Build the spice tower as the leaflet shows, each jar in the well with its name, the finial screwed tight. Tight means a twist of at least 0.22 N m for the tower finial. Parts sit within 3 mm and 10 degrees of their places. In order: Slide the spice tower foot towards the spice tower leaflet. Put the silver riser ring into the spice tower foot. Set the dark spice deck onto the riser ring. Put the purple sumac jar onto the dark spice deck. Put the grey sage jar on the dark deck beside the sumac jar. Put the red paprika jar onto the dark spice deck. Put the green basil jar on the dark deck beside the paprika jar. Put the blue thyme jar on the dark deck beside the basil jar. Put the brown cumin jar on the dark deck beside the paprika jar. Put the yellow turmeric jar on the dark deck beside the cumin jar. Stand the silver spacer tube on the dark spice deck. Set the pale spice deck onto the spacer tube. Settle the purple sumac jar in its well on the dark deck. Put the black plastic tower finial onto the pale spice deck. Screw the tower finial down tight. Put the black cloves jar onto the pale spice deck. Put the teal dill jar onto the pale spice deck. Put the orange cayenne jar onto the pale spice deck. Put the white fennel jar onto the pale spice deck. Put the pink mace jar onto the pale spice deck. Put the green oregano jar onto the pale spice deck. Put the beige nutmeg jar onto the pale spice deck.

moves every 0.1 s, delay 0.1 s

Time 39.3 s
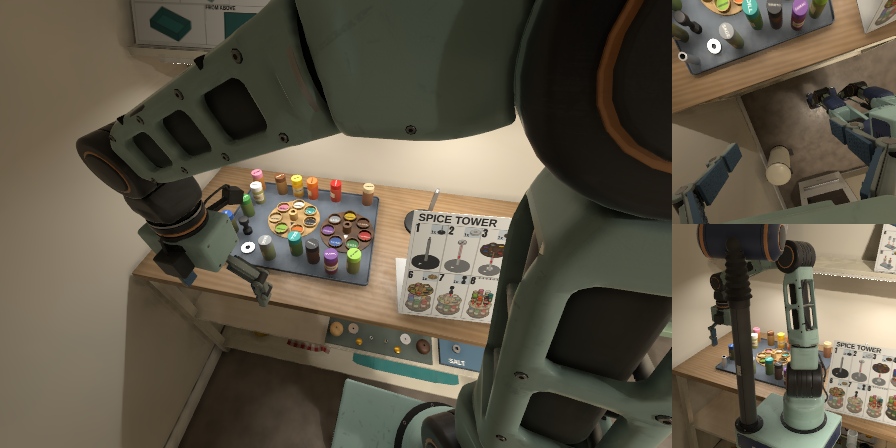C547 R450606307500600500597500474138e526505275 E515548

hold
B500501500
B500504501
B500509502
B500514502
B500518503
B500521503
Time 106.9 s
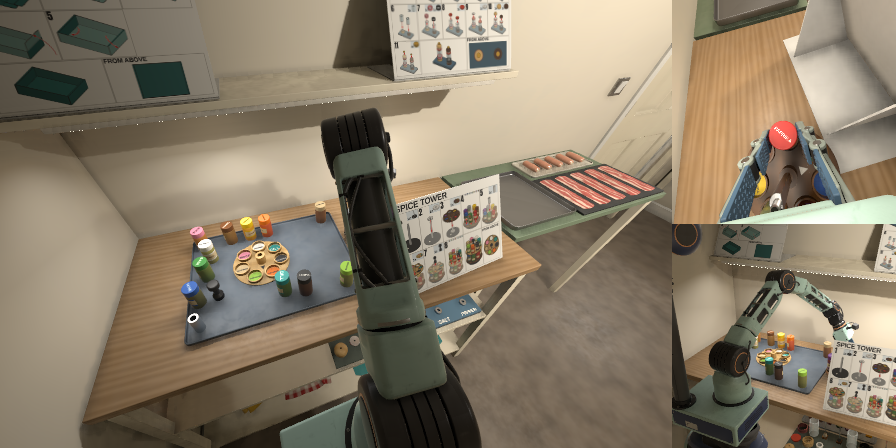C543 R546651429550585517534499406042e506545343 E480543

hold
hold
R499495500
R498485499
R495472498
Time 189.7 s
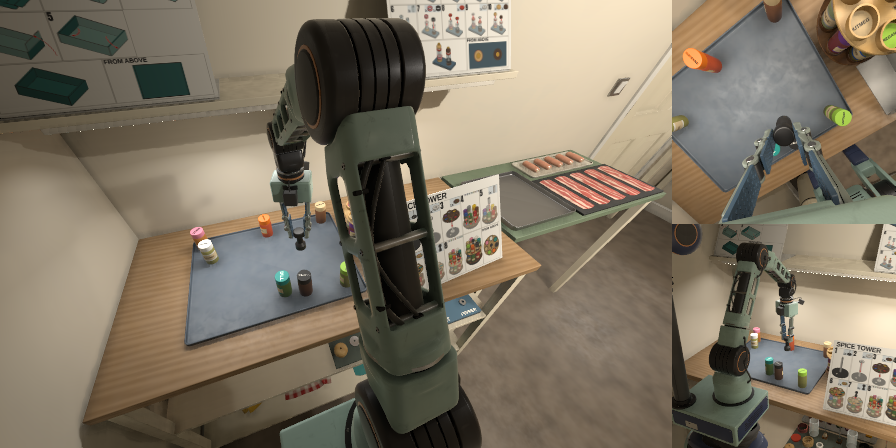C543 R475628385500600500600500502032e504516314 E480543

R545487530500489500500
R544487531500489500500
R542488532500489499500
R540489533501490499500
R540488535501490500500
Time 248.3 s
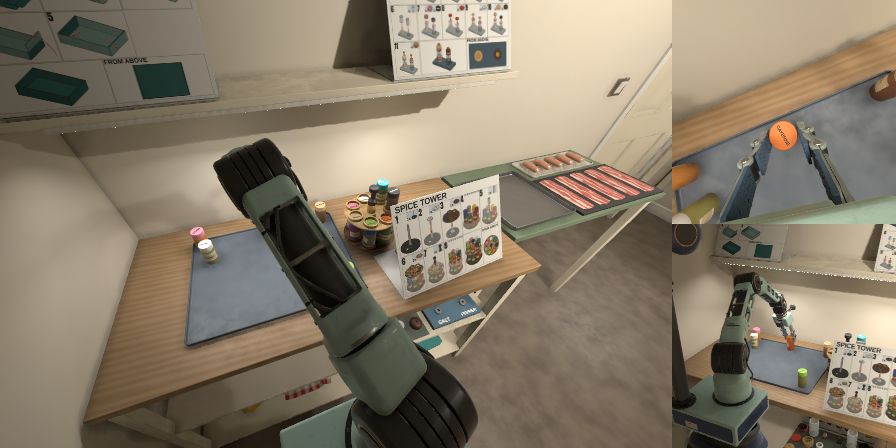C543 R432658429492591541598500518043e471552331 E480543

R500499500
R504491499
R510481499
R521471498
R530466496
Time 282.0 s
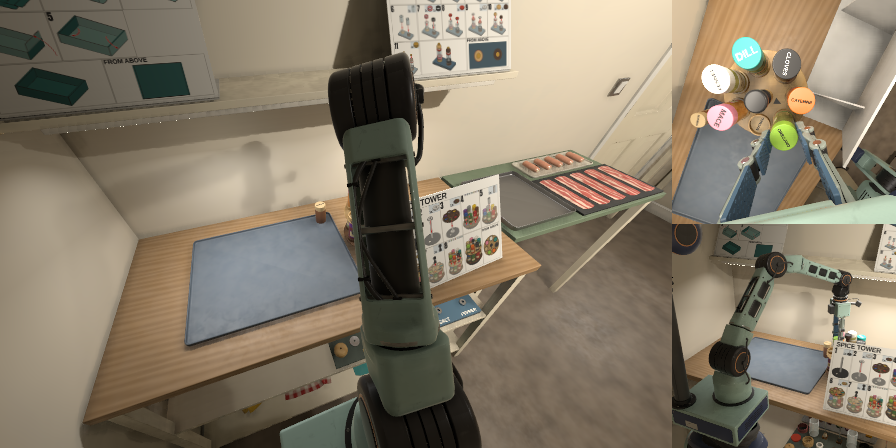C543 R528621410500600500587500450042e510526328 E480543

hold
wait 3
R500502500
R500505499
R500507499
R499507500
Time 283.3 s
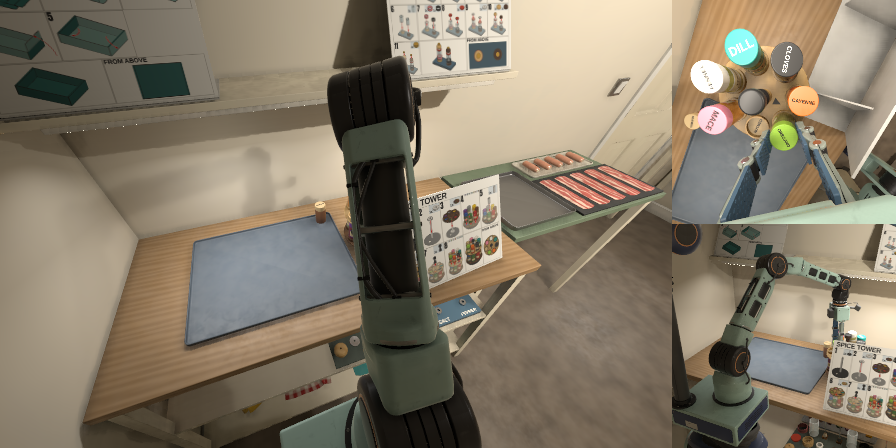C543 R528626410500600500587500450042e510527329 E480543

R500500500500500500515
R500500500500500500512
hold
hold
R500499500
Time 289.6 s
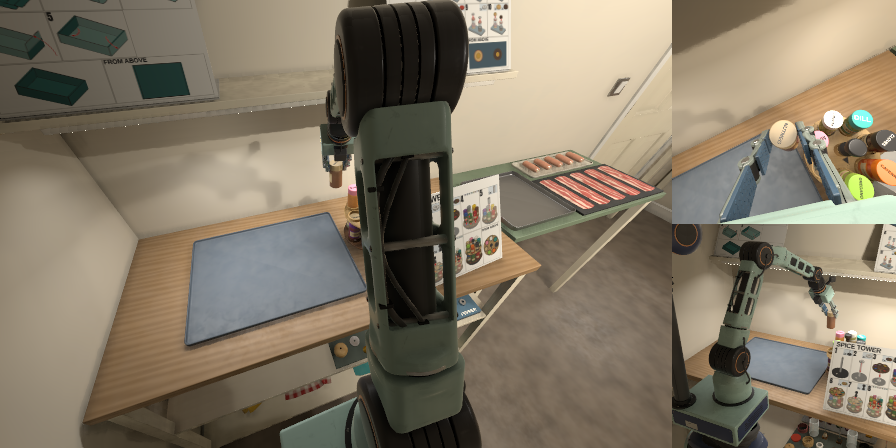C543 R501602431492582557599499514042e511514312 E480543

R532487472499484501500
R528501475499485500500
R521517481499487500500
R513531489499489501500
R507540494499489501500
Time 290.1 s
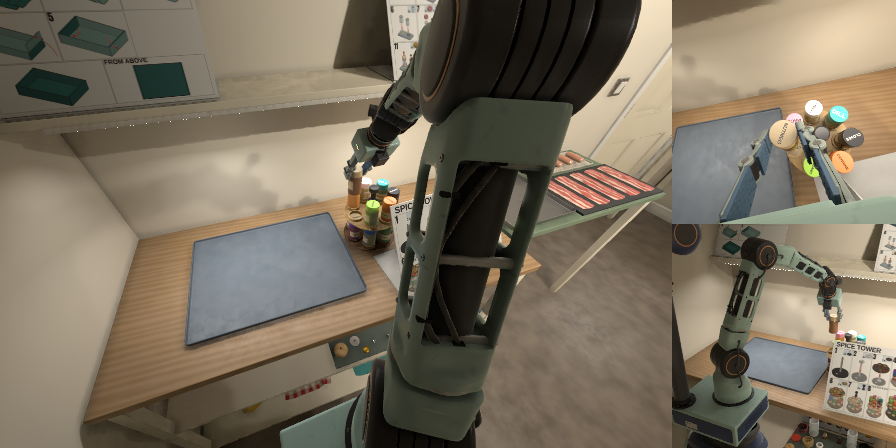C543 R515602418477582552591500541042e527509302 E480543

R503539497500492500500
R501532499500496500500e507508515
R500523499
R500514500
R500507500
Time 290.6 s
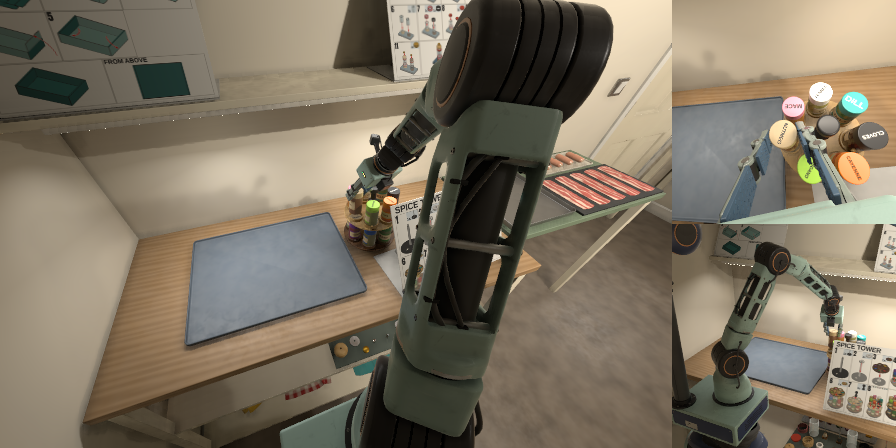C543 R516620417471582549586501550042e533513310 E480543

R500503499
hold
hold
hold
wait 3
R501503499501500499500
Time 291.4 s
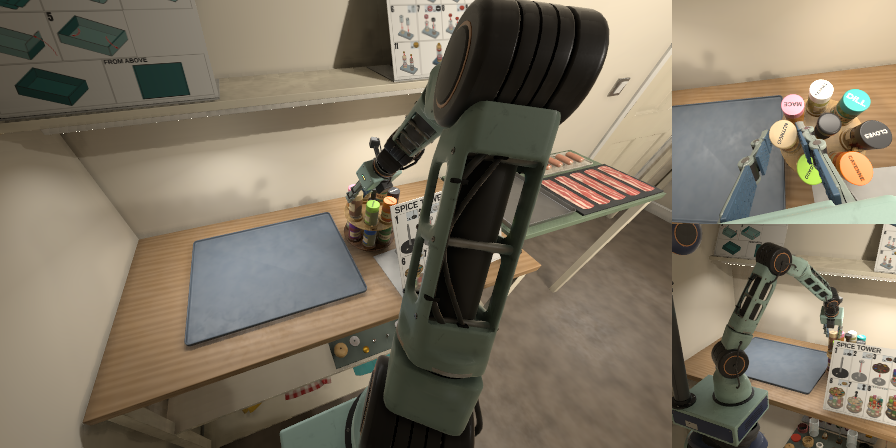C543 R516621417471582549587500550042e534514311 E480543

R501506499502500499500
R501508499
R501508500
R500508500
R500507500
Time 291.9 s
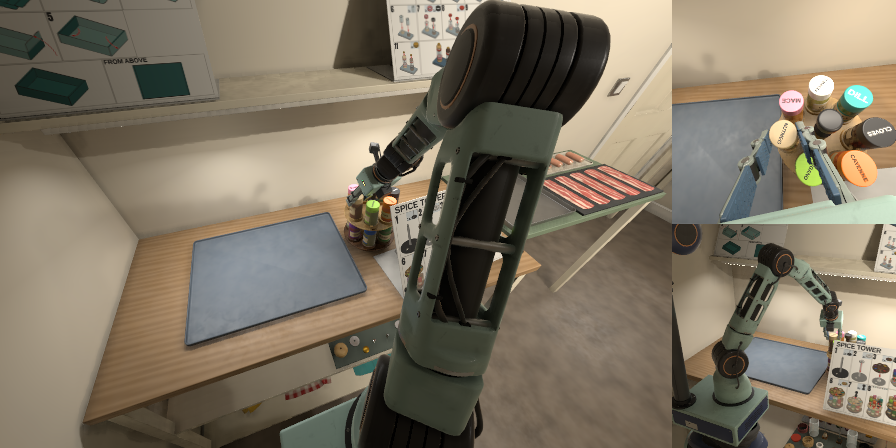C543 R517625417472582550586499550042e535515311 E480543

R500505500
hold
hold
R499501500500500499514
R499501500500500499512
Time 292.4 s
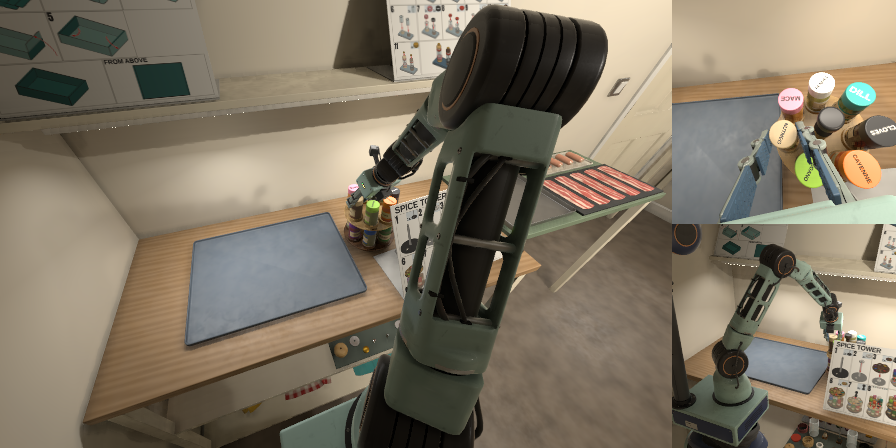C543 R517626417472582551587499550042e536515313 E480543

R500501500
R501500500
R501494500
R500484500
R500471499
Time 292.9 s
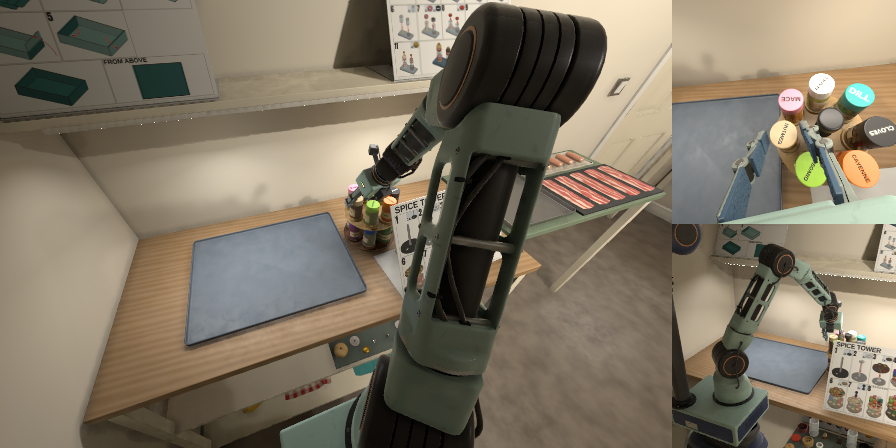C543 R517625417472582551587498550054e535515312 E480543

R500458497
R500453491
R500454484
R500459475
R500467467
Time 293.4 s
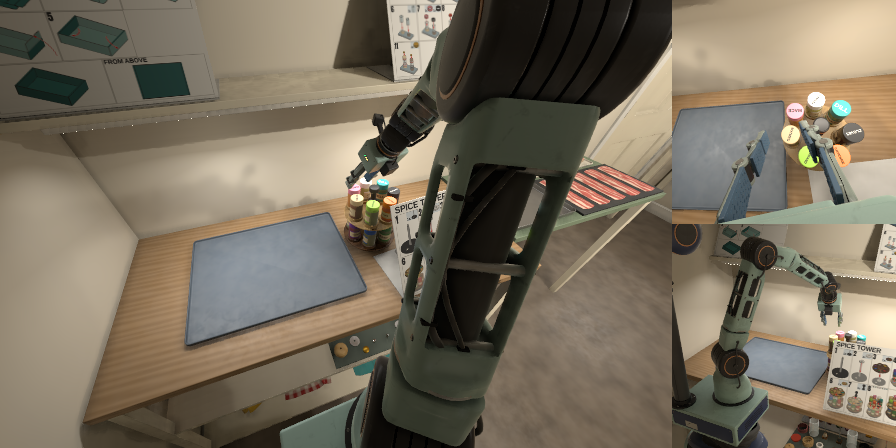C543 R517602411473582551587498550054e529508299 E480543

R501477466
R501485470
R501492477
R501497486
R501499493
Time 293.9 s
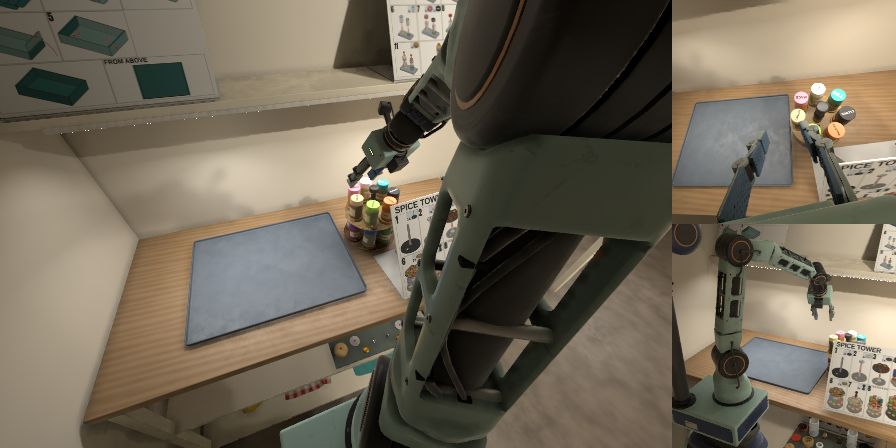C543 R517592396473581551587498550054e524503280 E480543

R500500497
R500500498
hold
R500500500
hold
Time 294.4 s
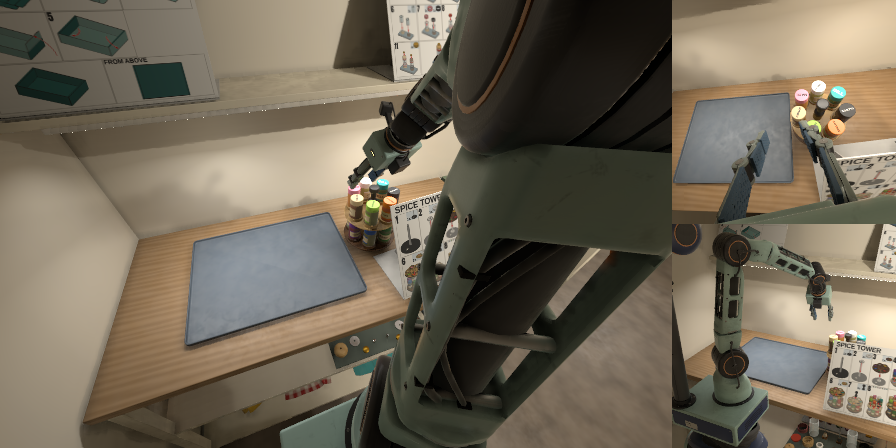C543 R517592394473582551587498550054e523503278 E480543

hold
hold
hold
hold
hold
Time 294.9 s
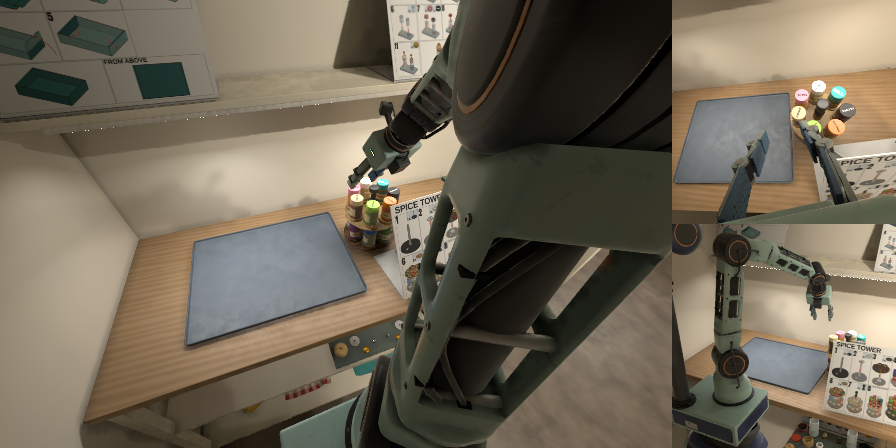C543 R517592394473582551587498550054e523503278 E480543

hold
hold
hold
hold
hold
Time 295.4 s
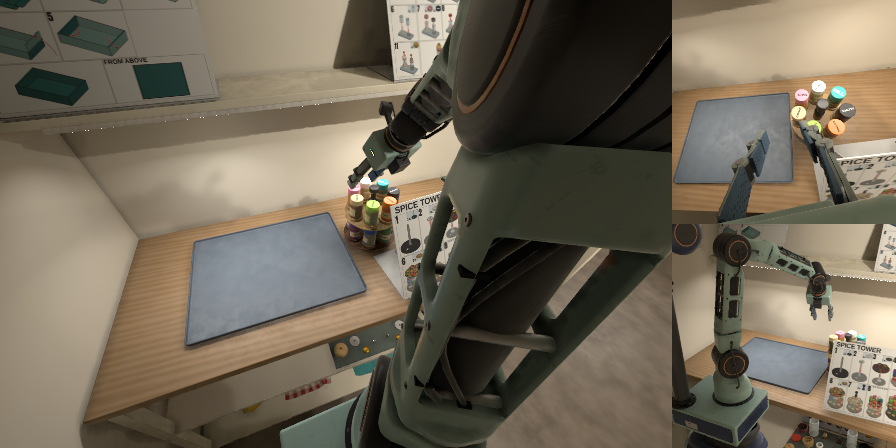C543 R517592394473582551587498550054e523503278 E480543

done
